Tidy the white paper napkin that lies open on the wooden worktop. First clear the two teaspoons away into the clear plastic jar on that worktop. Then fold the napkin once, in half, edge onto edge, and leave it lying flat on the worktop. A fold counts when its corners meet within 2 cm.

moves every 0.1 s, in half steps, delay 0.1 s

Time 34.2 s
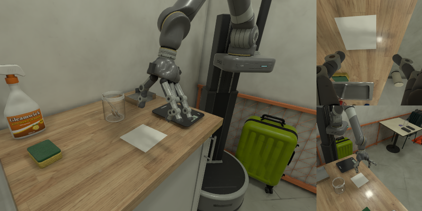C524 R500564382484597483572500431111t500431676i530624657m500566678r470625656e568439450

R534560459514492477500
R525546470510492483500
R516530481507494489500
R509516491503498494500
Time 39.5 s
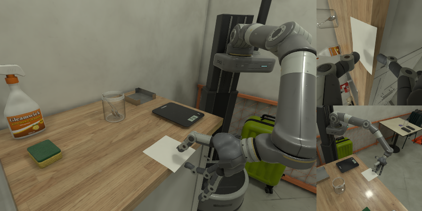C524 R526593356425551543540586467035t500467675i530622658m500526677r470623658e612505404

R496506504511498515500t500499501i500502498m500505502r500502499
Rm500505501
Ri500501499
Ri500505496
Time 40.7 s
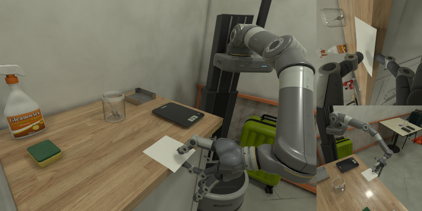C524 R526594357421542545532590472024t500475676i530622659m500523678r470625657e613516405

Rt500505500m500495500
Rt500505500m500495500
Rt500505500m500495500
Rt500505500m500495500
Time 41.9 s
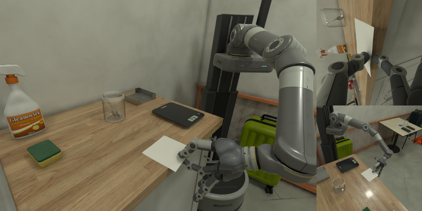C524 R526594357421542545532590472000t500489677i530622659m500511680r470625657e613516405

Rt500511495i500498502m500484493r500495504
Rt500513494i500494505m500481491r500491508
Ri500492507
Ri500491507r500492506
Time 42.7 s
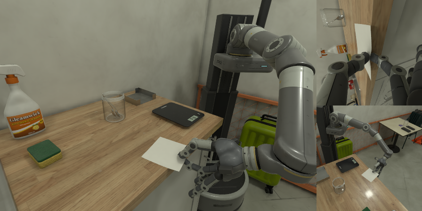C524 R526594357421542545532590472000t500489677i530609669m500510679r470610669e613516405

R500498500i500495503r500498501
R496490502497500494500r500497502
R492482503491500487500i500495503r500496502
R487474507488500479500i500496502
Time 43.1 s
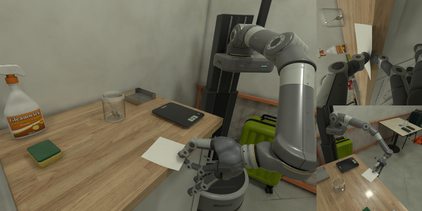C524 R525593357422545544535589471000t500489677i530604672m500510679r470605672e613513405

R483474512487500473500
R479472514485500470500t500511495i500498501m500483493r500497501
R483472510481500470500t500512495i500498501m500482492
R483472510481500470500t500513495i500498501m500481492r500497501
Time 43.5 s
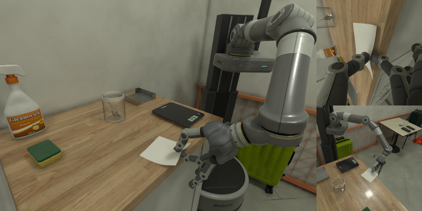C524 R522588359433564538552576462000t500489677i530601674m500510679r470600674e609493405

R483474510483500468500r500496502
R481478510483500468500i500498501r500496502
R481480510483502468500
R481482510483502470500
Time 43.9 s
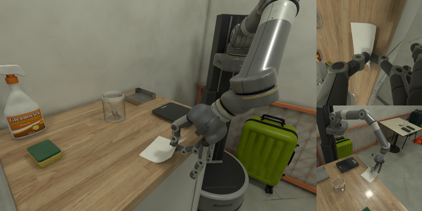C524 R518583361451582528568556453000t500490677i530599675m500510679r470596676e599474411

R481484512483500470500i500499500
R481488512483500468500t500511495i500499500m500483493r500499500
R481490510483500468500t500512494i500498500m500482492
R479494510483500468500i500497501
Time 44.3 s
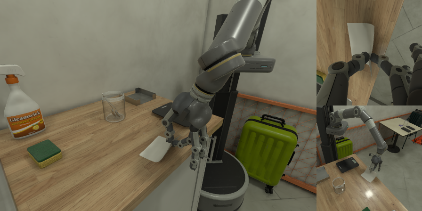C524 R515580363472594517578533448000t500490677i530597675m500510679r470595676e584464419

R479496512483500468500m500481492
R479498512483500470500
R481500512483500470500
R481502512483500468500
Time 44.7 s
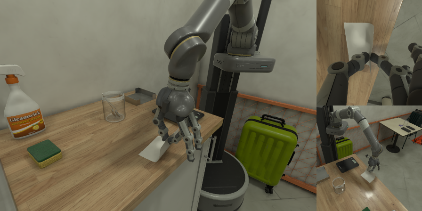C524 R511579365494600505583508445000t500489677i530595676m500510679r470594676e569463429

R479504512481502468500
R481508512483502470500
R483508512485500472500
R487506509486500477500
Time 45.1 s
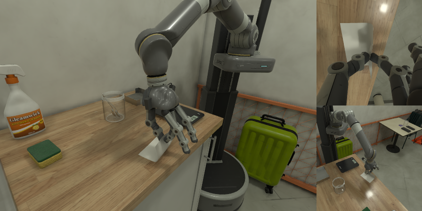C524 R507580367517598493582481446000t500489677i530594676m500510679r470594676e555468438

R489506507490500481500t500512495m500483493
R494504503495500489500t500511495m500484493
Rt500510496m500486494
Rt500508497i500501499m500490496r500501500
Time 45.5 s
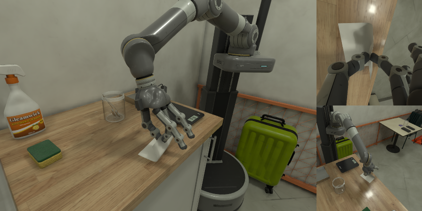C524 R505581368528595487579469447000t500489677i530594676m500510679r470594676e548475442

Ri500504498r500504498
Ri500506497r500505498
Rt500508497i500506497r500505497
Rr500504498
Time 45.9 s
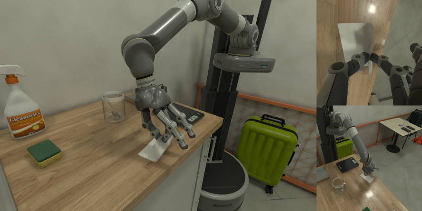C524 R505581368528595487579469447000t500489677i530598674m500510679r470598675e548475442

R498500502498500498500i500503499r500503498
R491502507495502493500
R484506515493504487500
R476510518488504481500r500501500
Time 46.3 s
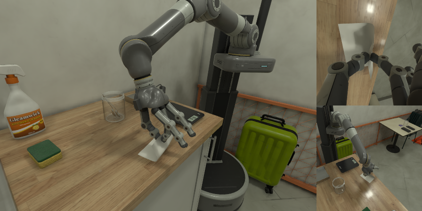C524 R504581369531594484577465447000t500489677i530602673m500510679r470602673e547476443

R474516518486506479500m500489496
R474520518486506479500t500509496i500498501m500487495r500499501
R479520512486506481500t500508497m500489496r500497501
R485518509489504485500t500509496i500497501m500487495r500497502
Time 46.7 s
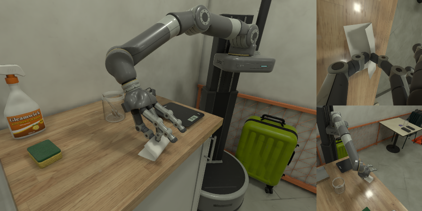C524 R499585372545585474568448448000t500489677i530602673m500510679r470602673e540489449

R491512507493502489500t500508497m500489496
Ri500500499r500501500
R498500500i500502499r500501499
Ri500503499r500502499
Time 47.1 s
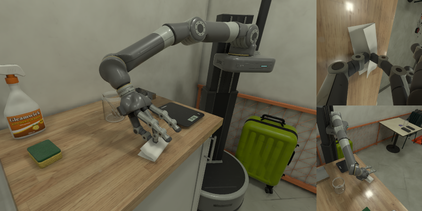C524 R497587373550581470564442450000t500489677i530599674m500510679r470600674e538500451

R500500500
hold
Rt500507497i500501499m500490496r500501499
Rt500503498i500508495m500495497r500508495
Rt500496498i500516489m500503498r500515490
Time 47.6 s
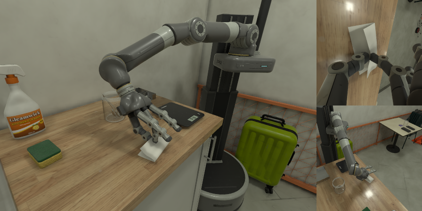C524 R497587373550581470564442450000t500489677i530602673m500510679r470602673e538500450

Rt500492499i500519487m500507499r500518488
Rt500492499i500516488m500507499r500515488
Ri500508493r500510492
Rt500497500i500504497m500502500
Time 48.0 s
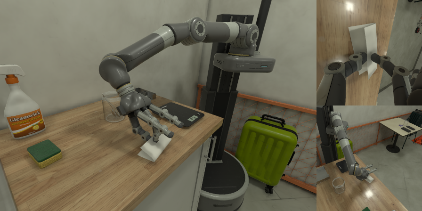C524 R497587373550581470564442450008t500483676i530621660m500515678r470621661e538500451

Rt500499500r500505496
Rr500502498
R502498500
R498496502502500502500r500501499
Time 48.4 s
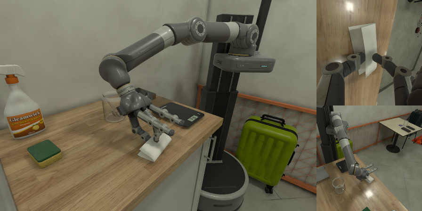C524 R497587373550581470564442450013t500481676i530625657m500517678r470624658e538500450

R487490507503500506500
R481484510507500511500r500503497
R481474512508500517500
R483464510510500519500
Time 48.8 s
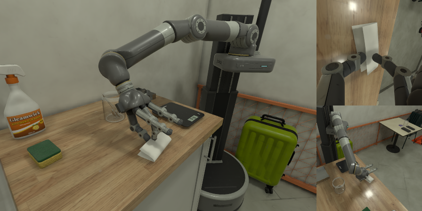C524 R494585375546584472566446448013t500481676i530625657m500517678r470623659e538497450

R489450507512500521500
R496452502510500521500
R498470502507500513500
hold
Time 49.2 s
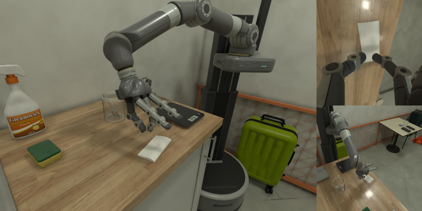C524 R491575376532592478574461445013t500481676i530625657m500517678r470622659e541479450

hold
hold
hold
hold
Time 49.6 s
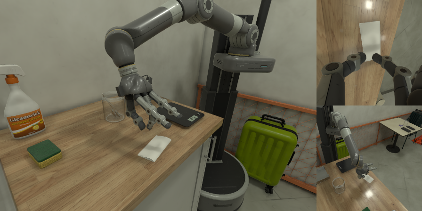C524 R491575377531593480574463444013t500481676i530625657m500517678r470622659e542478450

R502500498
hold
hold
hold
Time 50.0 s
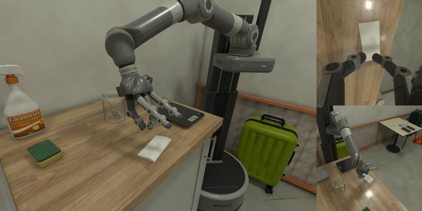C524 R491575376531593480574463444013t500481676i530625657m500517678r470622659e542478450

R510484501503500506500t500498500m500502500
R522468502507500513500t500490500m500511500
R532450503510500521500t500481500m500519500
R538444504514500525500t500475500m500525500
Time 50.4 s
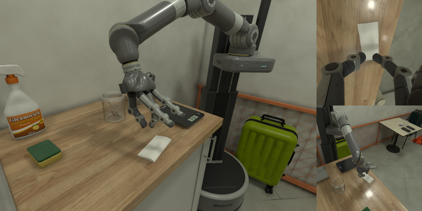C524 R494571376526595482576468443017t500479676i530625657m500519678r470622659e545470450

R540440502515500528500t500472500m500527500
R536446504516500526500t500471500m500528500
R528456503512500519500t500470500m500528500
R520470502509500513500t500472500m500528500
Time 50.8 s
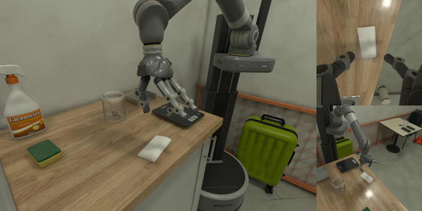C524 R501559377507599491580490441076t500450676i530625657m500550678r470622659e559449448

R510486501t500470499m500528499
Rt500477500m500523500
Rt500484500
Rt500493500m500506500
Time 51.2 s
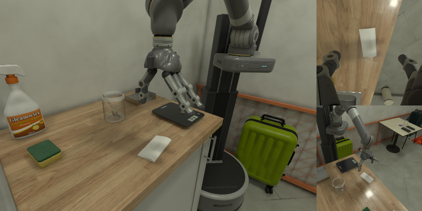C524 R504555378501600495580497441144t500417677i530625657m500584678r470622659e565444447

R500500500t500495499
hold
hold
hold
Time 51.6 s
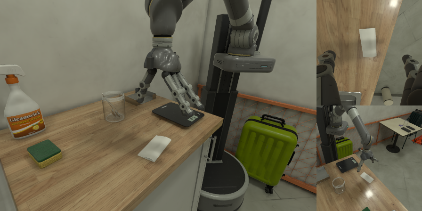C524 R504555378501600495580496441152t500408676i530625657m500590678r470622659e564445447

hold
hold
hold
hold
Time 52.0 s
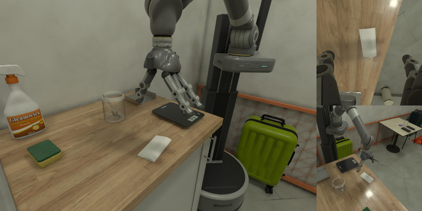C524 R504555378501600495580496441152t500407676i530625657m500590678r470622659e564445447

hold
hold
hold
hold
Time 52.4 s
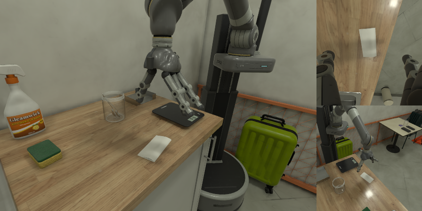C524 R504555378501600495580496441152t500407676i530625657m500590678r470622659e564445447

done
